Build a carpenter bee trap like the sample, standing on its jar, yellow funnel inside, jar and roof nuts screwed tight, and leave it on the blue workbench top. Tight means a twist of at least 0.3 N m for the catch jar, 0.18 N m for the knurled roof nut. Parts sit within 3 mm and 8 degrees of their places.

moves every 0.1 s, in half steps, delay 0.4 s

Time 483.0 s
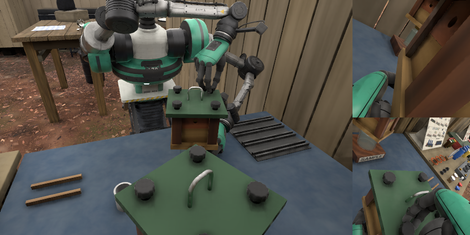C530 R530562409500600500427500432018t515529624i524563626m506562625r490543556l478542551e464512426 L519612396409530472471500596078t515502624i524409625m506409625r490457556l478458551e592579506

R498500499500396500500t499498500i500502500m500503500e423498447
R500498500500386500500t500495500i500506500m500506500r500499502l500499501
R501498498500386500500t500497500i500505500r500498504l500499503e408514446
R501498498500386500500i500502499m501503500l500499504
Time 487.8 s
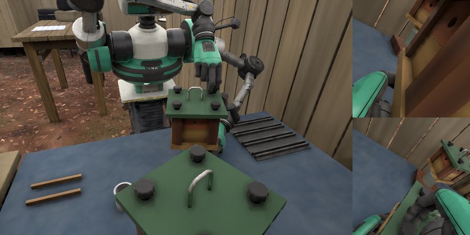C530 R530562408501600500501500400018t514530625i523564625m505563625r490542556l478542551e445498424 L519612396409530473471499596078t515502624i523409625m505409625r490457556l478458551e592579506

R497498503501524503500
R497498501
hold
Rt504517495r500501500
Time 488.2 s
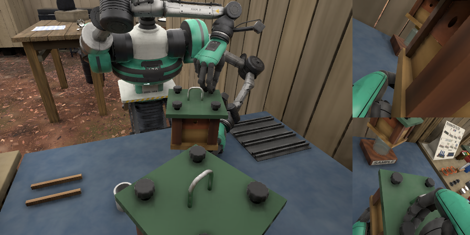C530 R530562409501600500434500425018t513530625i523564625m505563625r490542556l478542551e462512424 L519612396409530473471499596078t515502624i524409625m506409625r490457556l478458551e592579506

Rt502508498i500496499m500496499
Rt499500500i500501500m500501500r500499500
R499500502500484500500t500499500r500499500
R500500500500458500500t500499500i500502500m500502500
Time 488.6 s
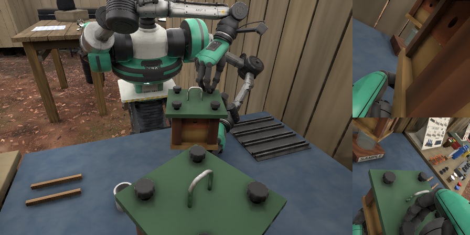C530 R530562409500600500427500432018t513530625i523564625m505563625r490542556l478542551e464512426 L519612396409530472471499596078t515502624i523409625m506409625r490457556l478458551e592579506

R498498499500430500500t500498500i500502500m500502500
R498500499500404500500t500497500i500503500m500503500e427492452
R498498499500390500500t500495500i500504500m500505500r500499504l500499501
R499498497501386498500t501497500i500502500l501498505
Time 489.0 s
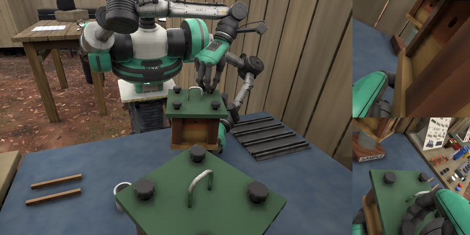C530 R530563409500600500430500429021t514528625i524566625m505564625r490542556l478542551e463512425 L519612396409530472471500596078t515502624i524409625m506409625r490457556l478458551e592579506

R501498498501386498500m501502500r500499507l500498504
R500500500501386498500l501498506e406532452
R500500500501386498500r500500504
R500500500501388498500l501500504e428552463
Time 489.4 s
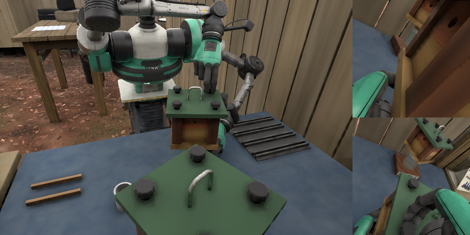C530 R530563409499600500487500401028t514525625i524569625m505568625r490541557l478542551e449510417 L519612396409530472471500596078t515502624i524410625m506409625r490457556l478458551e592579506

R501500498501388498500r500500502l500500502
R503500499501390498500
R501500496501392498500
R501502498503392499500
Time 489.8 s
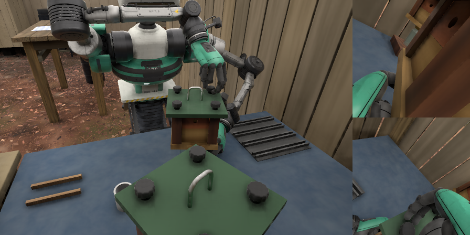C530 R530562409499600500566501425031t515523625i524570625m506570626r490540564l479539557e430516407 L519612396409530472471500596078t515502624i524410625m506409625r490457556l478458551e592579506

R502502501502390501500
R502502501502388501500e570532505
R502500501502386501500
R501498503502386501500
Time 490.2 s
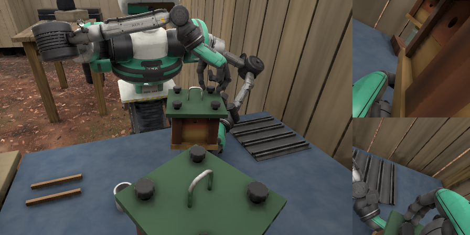C530 R530562409499600499600501496031t515523625i524570625m506570626r491540566l479539559e424530401 L519612396409530472471500596078t515503624i524410625m506409625r490457556l478458551e592579506

R501502504502394501500e601494538
R499500504500414500500e580470539
R497498501499442502500e554466535
R497498501499472502500
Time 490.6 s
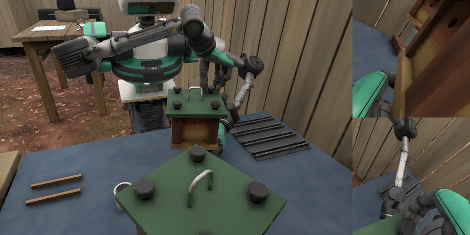C530 R530562408500600499571501571031t515523625i524570625m506570626r491540566l479539559e437539401 L519612396409530472471500596078t515503624i523410625m506409625r490457556l478458551e592579506

hold
R500500500
hold
Rt500507500i500495500m500494500
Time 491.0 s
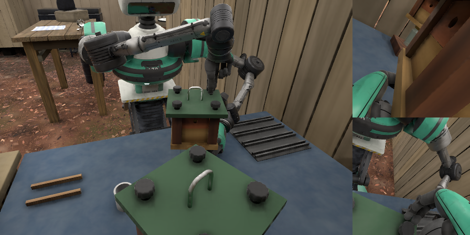C530 R530562409501600500516500599031t515523625i524570625m506570626r491540566l479539559e454535408 L519612396409530472471500596078t515503624i523410625m506409625r490457556l478458551e592579506

Lt501464498i499518500m500517498
Rt500507500i500494500m500494500e497492501
Rt500501500i500494500m500494500
Rt501503499i500499500m500499500
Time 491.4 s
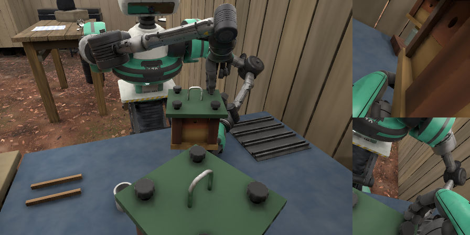C530 R530563409500600500512500599031t515523625i524570625m506570626r491540566l479539559e455535409 L519612396409530472471500596078t515503624i523410625m506409625r490457556l478458551e592579506

Rt501510497i499497499m500497498r500500499l500500499
R501500498500512500500t502518495i499495498m500495497r500500497l500500497
R500500500500536500500t502521493i499492497m499492496l501500497
R500498500500564500500t502519494i499491497r500500497
